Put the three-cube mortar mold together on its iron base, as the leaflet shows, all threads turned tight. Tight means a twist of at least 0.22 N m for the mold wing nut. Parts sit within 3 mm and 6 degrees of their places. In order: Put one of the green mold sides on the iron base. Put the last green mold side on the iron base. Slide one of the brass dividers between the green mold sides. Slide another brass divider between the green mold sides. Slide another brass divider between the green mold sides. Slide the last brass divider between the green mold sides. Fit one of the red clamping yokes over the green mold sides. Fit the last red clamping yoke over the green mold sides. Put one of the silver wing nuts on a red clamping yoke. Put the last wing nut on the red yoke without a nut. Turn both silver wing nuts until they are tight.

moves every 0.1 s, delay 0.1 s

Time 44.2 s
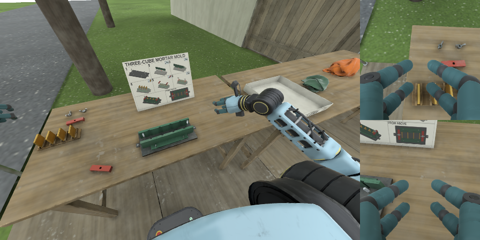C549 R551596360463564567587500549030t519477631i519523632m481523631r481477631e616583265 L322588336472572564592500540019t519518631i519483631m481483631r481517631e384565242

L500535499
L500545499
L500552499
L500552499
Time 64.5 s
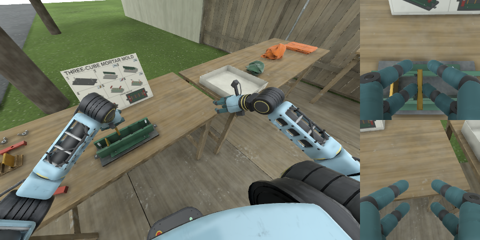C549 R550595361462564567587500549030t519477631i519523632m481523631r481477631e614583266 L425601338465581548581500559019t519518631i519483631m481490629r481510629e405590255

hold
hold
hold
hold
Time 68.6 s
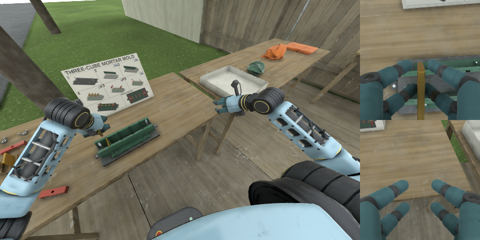C549 R551595361463564567587500549030t519477631i519523632m481523631r481477631e616583266 L409603328475588540586501551019t519518631i519483631m481491628r481510629e396590242

L445502473480508489500e474473485
L446506473480508490500e473468485
L451517475482507491500e480476486
L459529479485505492500e488487487
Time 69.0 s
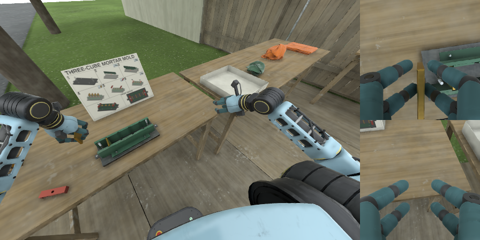C549 R551595361463564567587500549030t519477631i519523632m481523631r481477631e616583266 L392604319489597522590501544019t519518631i519483631m481491628r481510629e389581238

L472540485490503495500
L484546491
L494543495
L498536497
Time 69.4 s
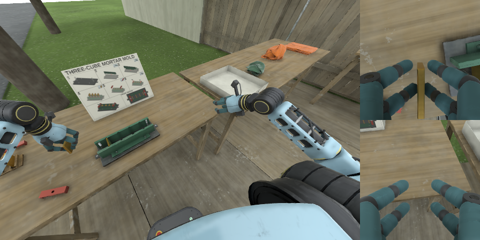C549 R551596361463564567587500549030t519477631i519523632m481523631r481477631e616583265 L384616315495599511592500540019t519518631i519483631m481491628r481510629e388582235

L500523498
hold
hold
L501501499
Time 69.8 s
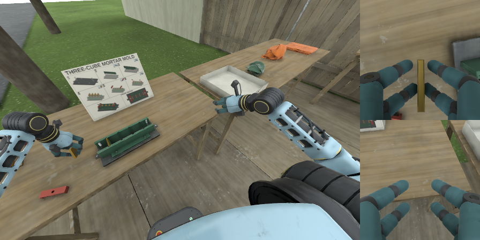C549 R551596361463564567587500549030t519477631i519523632m481523631r481477631e616583265 L383624315495599511592500540019t519518631i519483631m481491628r481510629e388584234

hold
hold
L499501503501500500500
L497502506503500501500
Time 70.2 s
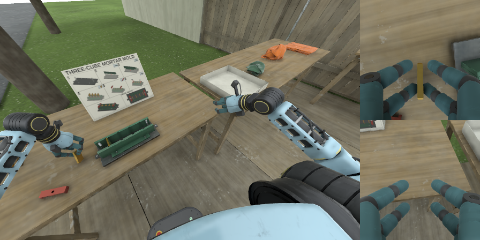C549 R551596361463564567587500549030t519477631i519523632m481523631r481477631e616583266 L383624315495599511592500540019t519518631i519483631m481491628r481510629e388584234

L495502511506500502500
L494502513510500504500
L493502514515500506500
L493504514518500508500
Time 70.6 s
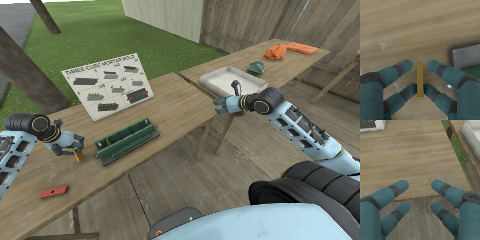C549 R551596361463564567587500549030t519477631i519523632m481523631r481477631e616583266 L382625318492598517592500540019t519518631i519483631m481491628r481510629e389585233

L494506513520500509500
L495508511521500509500
L496509509519500508500
L497509506516500507500
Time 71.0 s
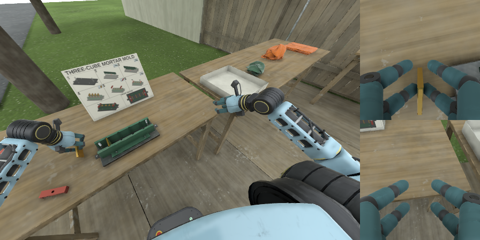C549 R551596361463564567587500549030t519477631i519523632m481523631r481477631e616583266 L379626323484592537592500540019t519518631i519483631m481491628r481510629e388588226

L498507504511500505500
hold
hold
hold
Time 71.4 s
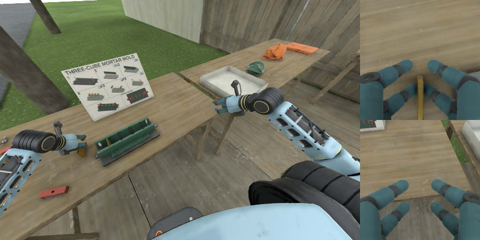C549 R551596361463564567587500549030t519477631i519523632m481523631r481477631e616583266 L379628325479586547592500540019t519518631i519483631m481491628r481510629e388589223

hold
Lm500494503r500504502
Lt500497499i500505498m500499501r500499500
Lt500494498i500510497m500504499r500494498
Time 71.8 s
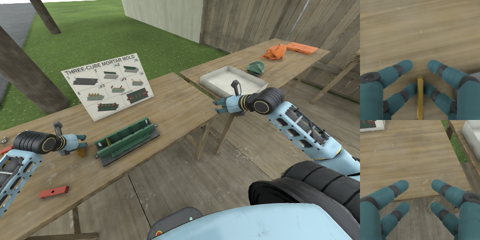C549 R551596361463564567587500549030t519477631i519523632m481523631r481477631e616583266 L379628325479586547592500540019t519517631i519483631m481489629r481511630e388589223

Lm500506498
Lt500501501i500497502m500495502r500507502
L501498497503500501500m500493502r500509502e496497493
L503497495506500503500i500494502m500493502r500509502
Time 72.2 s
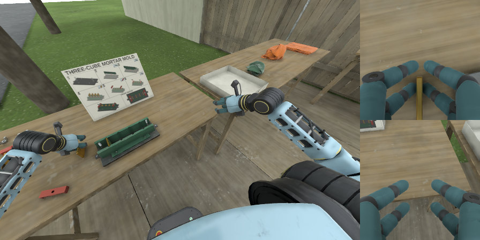C549 R551596361463564567587500549030t519477631i519523632m481523631r481477631e616583266 L379628325479586547592500540010t519514630i519488630m481487630r481512630e388589222

L504494491511500505500m500497501r500503501
L506492489514500506500m500501500
L506492489515500506500m500501500r500498500
L506493491513501505500
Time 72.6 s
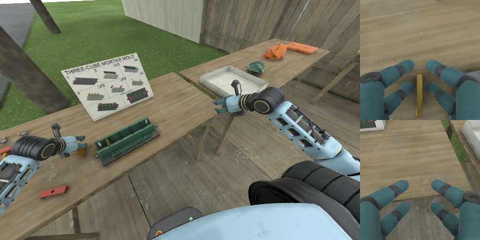C549 R551595361463564567587500549030t519477631i519523632m481523631r481477631e616583266 L380626323475579556591500541015t519516631i519484631m481483631r481517632e386587215

L504495494
L502497497505500502500
L501499498502500501500
hold
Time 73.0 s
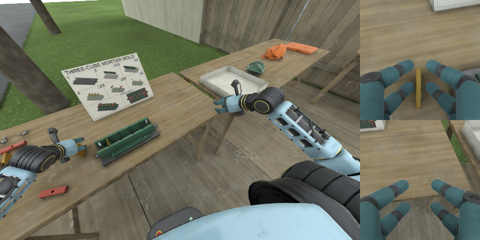C549 R551595361463564567587500549030t519477631i519523632m481523631r481477631e616583266 L381624321472572563592500540015t519516631i519484631m481484631r481516631e386586211

hold
hold
L499500500
L498500500
hold
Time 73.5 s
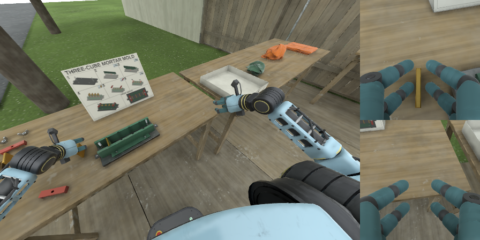C549 R551595361463564567587500549030t519477631i519523632m481523631r481477631e616583266 L381624321472572564592500540015t519516631i519484631m481484631r481516631e386586210

hold
hold
Lm500506500r500493500
Lm500512495r500488495
Lm500512495r500488495
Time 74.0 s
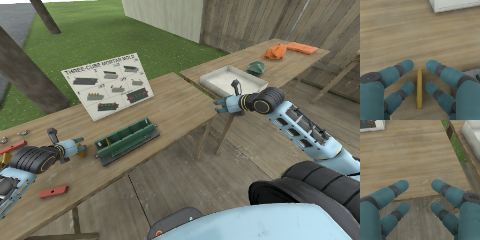C549 R551595361463564567587500549030t519477631i519523632m481523631r481477631e616583266 L380624321472572564592500540015t519516631i519484631m481486631r481513631e386586210

Lm500512495r500488495
Lm500512494r500488494
hold
hold
Lr500489495
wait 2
L500488500
L501475501
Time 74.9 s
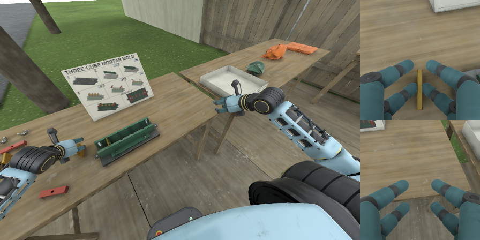C549 R551595361463564567587500549030t519477631i519523632m481523631r481477631e616583266 L380624321472572564592500540015t519516631i519484631m481490629r481509629e386586210

L505457505500499500500
L512448512499498499500e498494524
L524450525498496499500e505502545
L536459537496494498500
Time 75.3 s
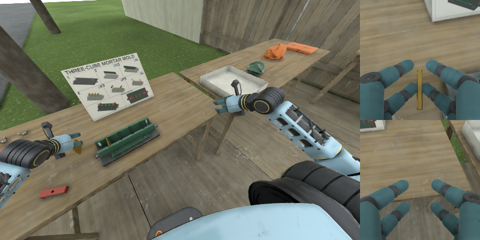C549 R551595361463564567587500549030t519477631i519523632m481523631r481477631e616583266 L382612323472572563591500541016t519516631i519484631m481490629r481509630e385585216

L548472543495492498500
L558481542495491497500
L567486531495491497500
L572489519495491497500e535504557
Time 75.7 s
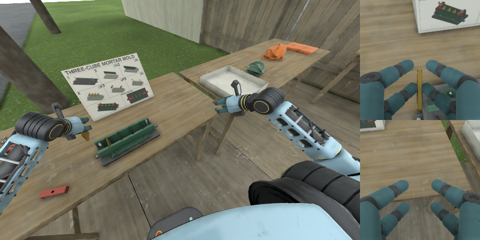C549 R551596360463564567587500549030t519477631i519523632m481523631r481477631e616583265 L396604336469576557587500549016t519516631i519484631m481490629r481509630e394589238

L573493506496491498500e533504546
L568498498496492498500e531504536
L554506495497493498500
L538512495
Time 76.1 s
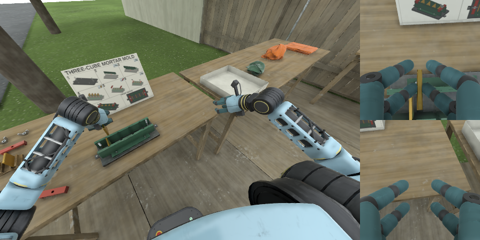C549 R551595361463564567587500549030t519477631i519523632m481523631r481477631e616583266 L417602338466580550582500557016t519516631i519484631m481490629r481509630e403590251

L521511496
L510508497499499499500
hold
hold
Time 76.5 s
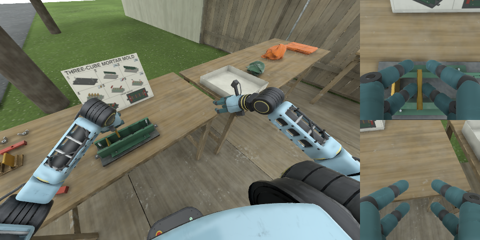C549 R551595361463564567587500549030t519477631i519523632m481523631r481477631e616583266 L425605338465581548581500559016t519516631i519484631m481490629r481509630e406592253

hold
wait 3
L499499499
L499499498
hold
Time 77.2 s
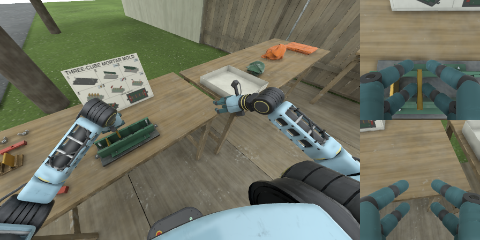C549 R551596361463564567587500549030t519477631i519523632m481523631r481477631e616583265 L425606338465581547581500559016t519516631i519484631m481490629r481509630e406592252

hold
hold
L500503499499500500500
L500506500498501499500
L500509500
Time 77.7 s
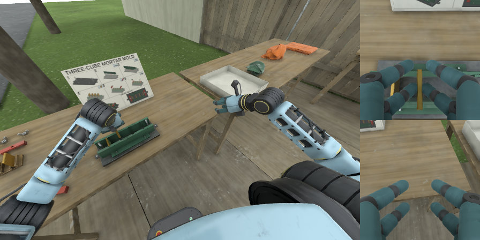C549 R551596361463564567587500549030t519477631i519523632m481523631r481477631e616583266 L425606337465581547581500559016t519516631i519484631m481490629r481509630e406592252

L500510500
L500510499
L499509499
L500509498502500501500
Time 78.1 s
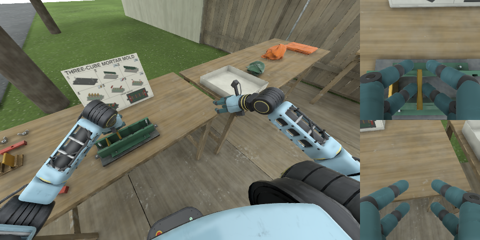C549 R551596361463564567587500549030t519477631i519523632m481523631r481477631e616583265 L425609338466582546581500558016t519516631i519484631m481490629r481509630e407593252

L501510497504500502500
L503513495506500504500
L504517494507500505500
L504519494507500506500
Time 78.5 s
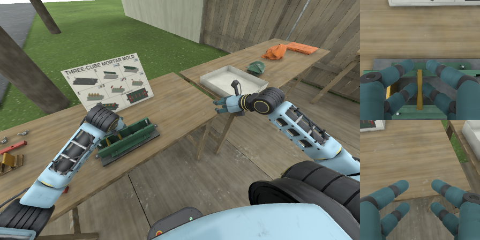C549 R551596361463564567587500549030t519477631i519523632m481523631r481477631e616583266 L425613337464579549581500559016t519516631i519484631m481490629r481509630e406595249

L503521495506500505500
L503520496505501504500
L502519497
L501513497
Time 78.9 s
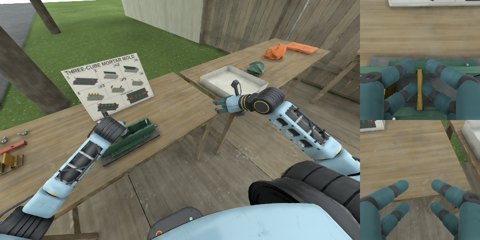C549 R551595361463564567587500549030t519477631i519523632m481523631r481477631e616583266 L426619336460574554581501558016t519516631i519484631m481490629r481509630e406598245

L500508498501500500500
hold
hold
L500501499
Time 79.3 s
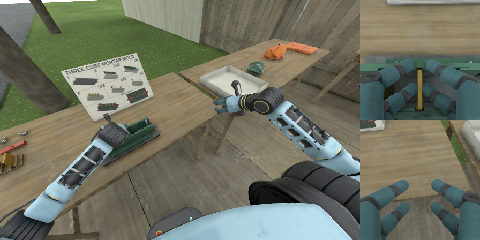C549 R551595361463564567587500549030t519477631i519523632m481523631r481477631e615583266 L426621336460573555581500558016t519516631i519484631m481490629r481509630e406599244

hold
Lm500509496r500492496
Lm500503499r500497499
Lt500501500i500499500m500499500r500501500
Lm500498500r500502500
L499500499
L499489499
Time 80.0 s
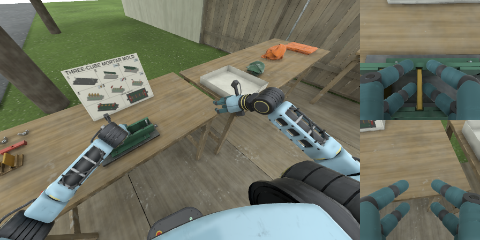C549 R551596361463564567587500549030t519477631i519523632m481523631r481477631e616583266 L426621336460573555581500558017t519516631i519483631m481488629r481511630e406599244

L495477498
L481468494
L463466489500499500500m500498500r500503500
L445475484t500501500m500496501r500505501
